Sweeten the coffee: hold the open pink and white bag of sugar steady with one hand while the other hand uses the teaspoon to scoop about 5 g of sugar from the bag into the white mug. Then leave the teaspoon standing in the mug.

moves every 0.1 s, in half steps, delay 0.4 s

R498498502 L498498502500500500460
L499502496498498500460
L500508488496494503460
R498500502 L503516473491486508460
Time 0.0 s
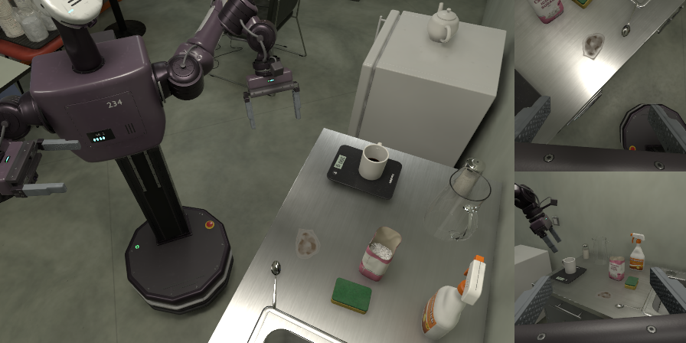C552 R399646366599507507508494400110e298706377 L507673420513590459402504479110e477634518

L505526457488480512460
L507532446484476515460
L510534439482472515466
L510534439482470515500
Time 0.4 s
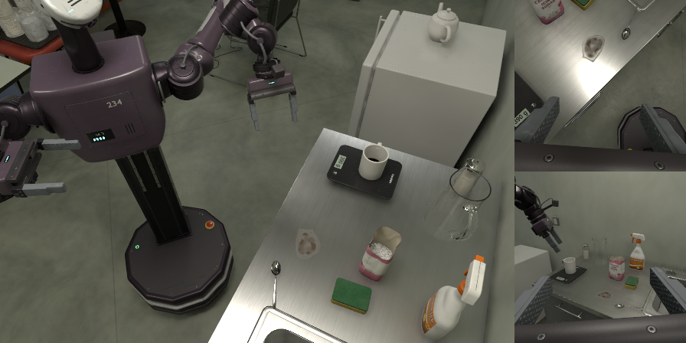C552 R399645367599507507508495400110e298706376 L507674418513589457403502475083e478634517

L508536440482472515500
L508536440482472515500
L510534439482470515500
L510534439482470515500
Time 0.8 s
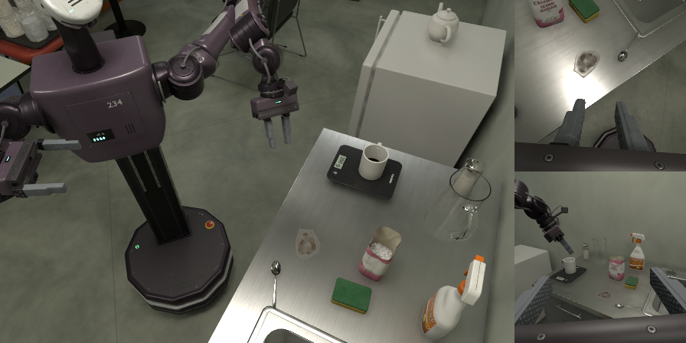C552 R399646366599507507508495400110e298706376 L509681405512585449410487457028e487638513

L510534439482472515500
L510534439480472516500
L510534439480472514500
L510534439482472513500
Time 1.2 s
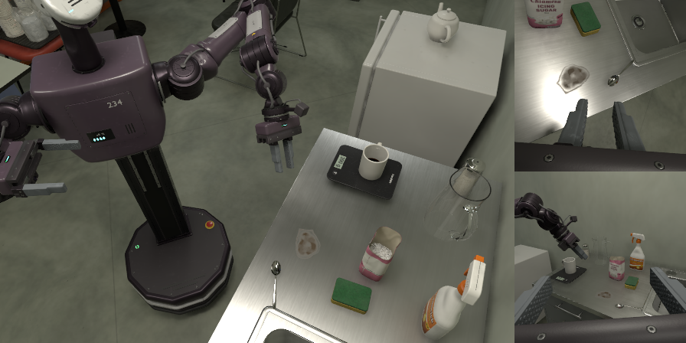C552 R399646367599507507508495400110e298706376 L512690391514580442424471442028e496641507

L510534439482470515500
L510534441482470515500
L510534441482472515500
L509534446485470517500
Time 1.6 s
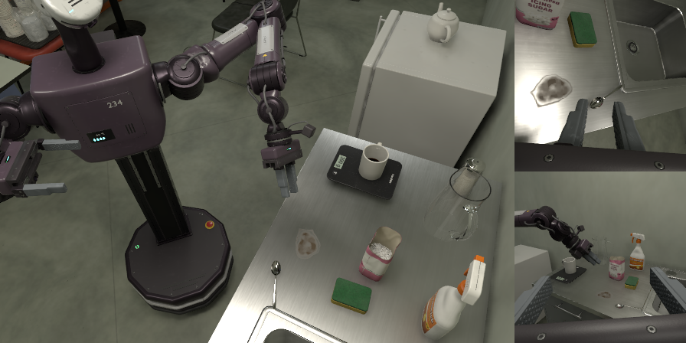C552 R399646367599507507508495400110e298706376 L515698378518573434442454433028e504644499

L508532450487470518500
L503532457491470518500
L499530462493470519500
L496528466493470519500
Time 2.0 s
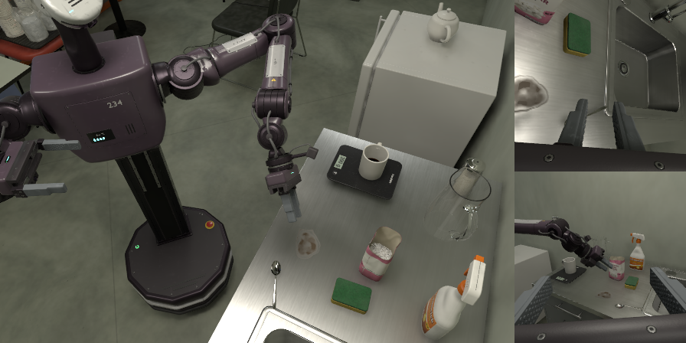C552 R399646366599507507508495400110e298706376 L517706364524567430464439429028e512650488

L495528470496470521500
L494526475500472522500
L492524477500472522500
L490526479500472522500
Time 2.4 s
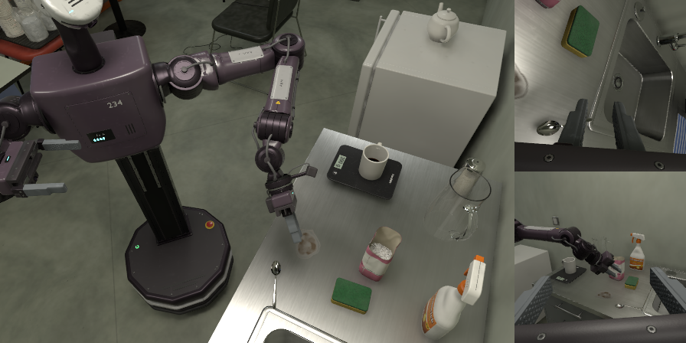C552 R399646366599507507508495400110e298706376 L518713354530567432491431428028e517657476

L491526483502472522500
L489524484502472524500
L487522484502472524500
L486522488504472524500e497516450
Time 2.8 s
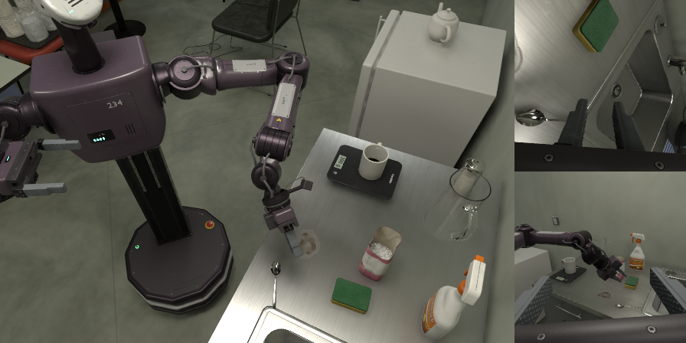C552 R399646366599507507508495400110e298706377 L517720348533571438519431430028e519665465

L486522488504474524500
L486522488504474526500
L484522491504474526500
L484520491504474526500
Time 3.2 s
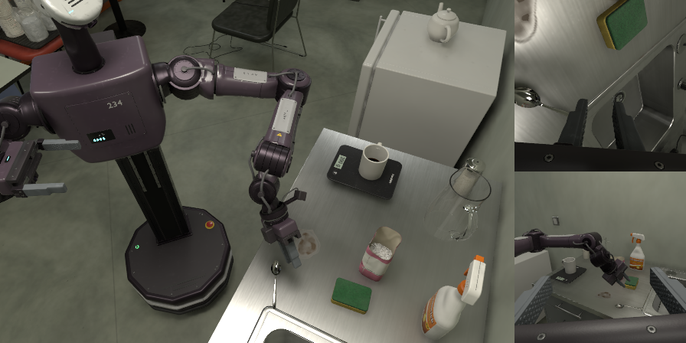C552 R399646366599507507508495400110e298706377 L515725344531578446545438436028e519671454

L482520491504474526500
L484522491504474526500
L484522491504474526500
L482520491506474523500
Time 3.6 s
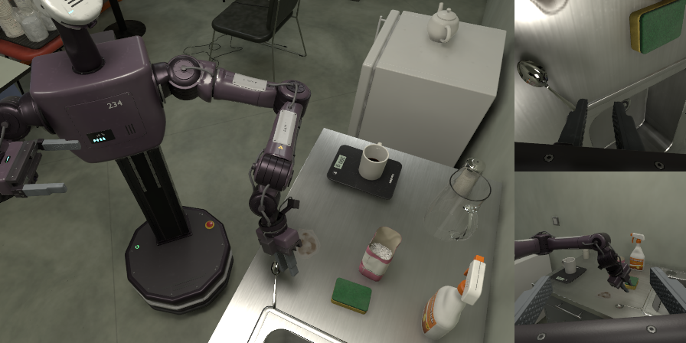C552 R399646366599507507508495400110e298706376 L512731341525585454568451446028e518674445

L482520491504474524500e490500467
L482520489504474526500e493494473
L484518489504474526500e491500473
L482518491504476526500e492500475
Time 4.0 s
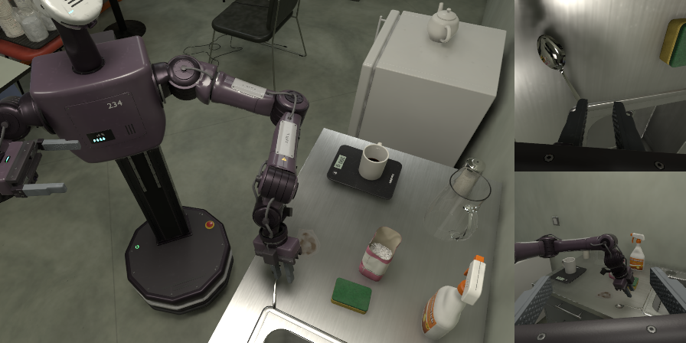C552 R399646366599507507508495400110e298706376 L509736339516591462586468460028e516677438

L484518491504476524500e492498477
L486514492503480518500
L491508495502486512500
L496504501501494508500
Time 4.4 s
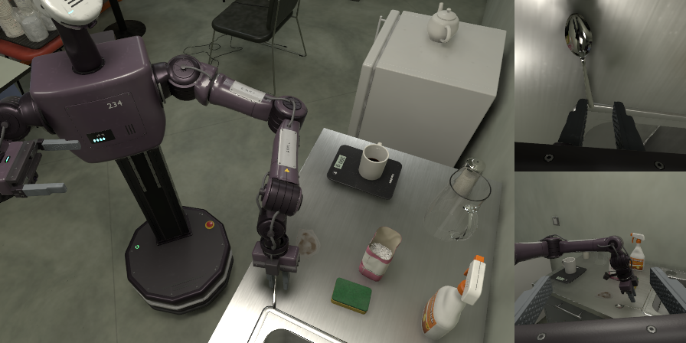C552 R399646366599507507508495400110e298706376 L505741336505594467597487478028e514677432

hold
hold
L498498500
hold
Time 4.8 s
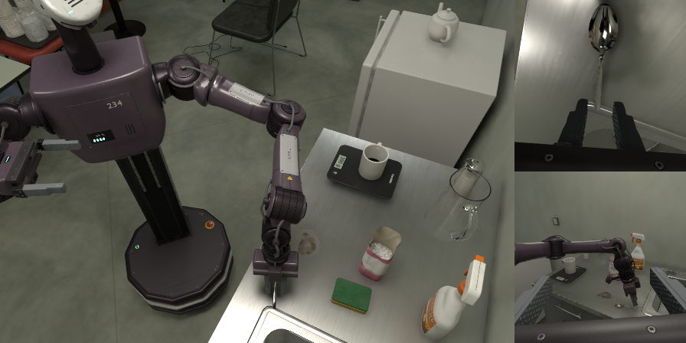C552 R399646366599507507508495400110e298706377 L503744334498595470600499491028e513677429

L498502502
L498506502
L496514503
L496522501
L496524501
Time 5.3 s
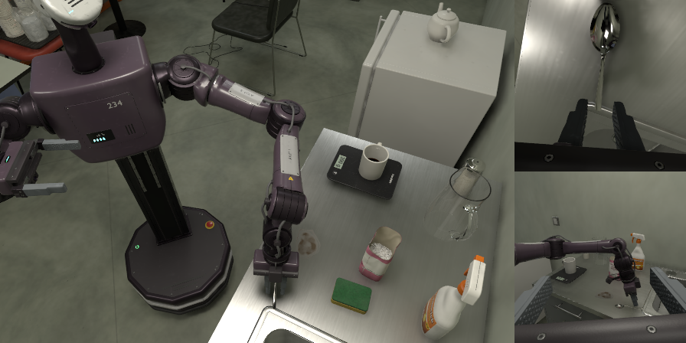C552 R399646367599507507508495400110e298706377 L503744334497595470600500490028e513677428

L498520502
L498516502
L498514502
L498510502
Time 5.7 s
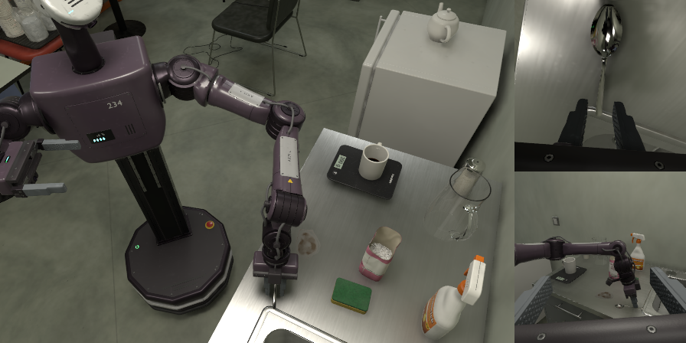C552 R399646367599507507508495400110e298706377 L503747334497595470600500490028e513678428

L498506502
L498502502
hold
hold
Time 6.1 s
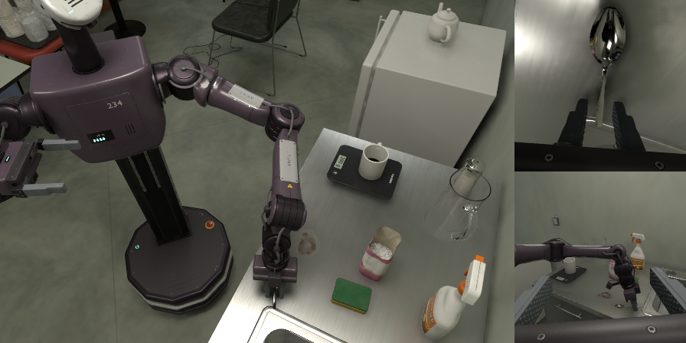C552 R399646366599507507508495400110e298706377 L502751334497595470600500490028e512680428

L498500502500500500472
hold
hold
hold
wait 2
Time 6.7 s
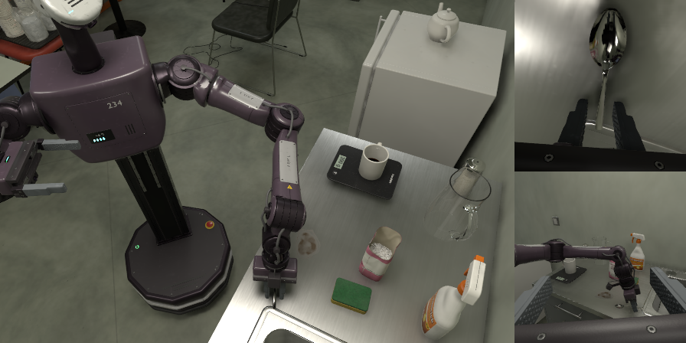C552 R399646366599507507508495400110e298706377 L502752334497595470600500490028e512680428

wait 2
L501494504498502500500
L501484506498504500500
L506470511500506500500
L509462517500512500500
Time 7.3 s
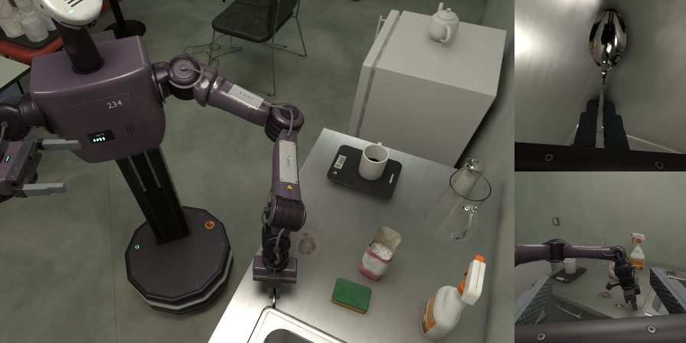C552 R399646367599507507508495400110e298706377 L502752334497595470600500490007e512680428

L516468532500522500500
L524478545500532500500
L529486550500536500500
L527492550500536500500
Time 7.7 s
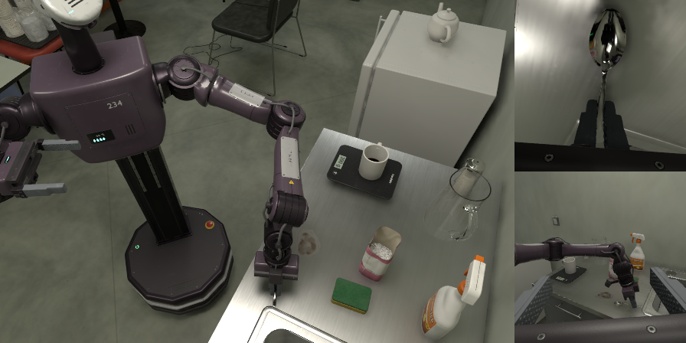C552 R399646366599507507508495400110e298706377 L503748335496595469599500486007e513679430

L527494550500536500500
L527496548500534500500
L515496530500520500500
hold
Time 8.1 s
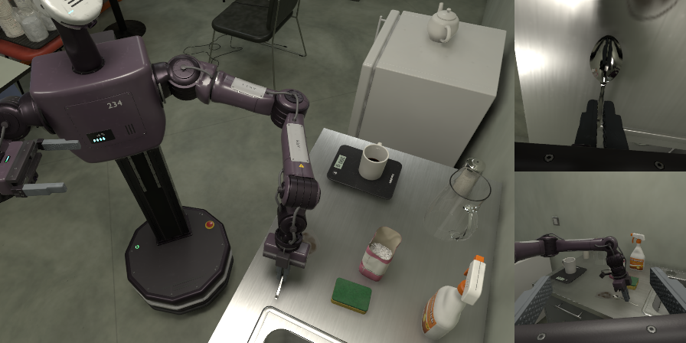C552 R399645367599507507508494400110e298706377 L509744345489595471593500463000e516676437

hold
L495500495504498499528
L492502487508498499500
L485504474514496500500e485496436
